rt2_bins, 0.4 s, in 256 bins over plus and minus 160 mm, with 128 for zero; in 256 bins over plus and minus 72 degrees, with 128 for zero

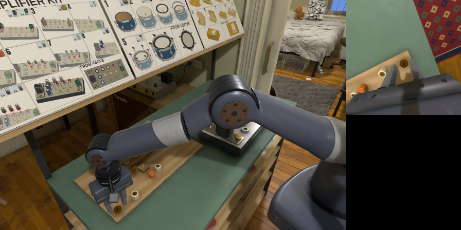R 434 527 46, 0 -1 -100, -9 100 -1, 37. Base. Camera -27 611 647, 71 -46 -54, -56 -83 -2

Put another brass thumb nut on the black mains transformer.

0 128 128 112 128 128 127 169 128 128 128
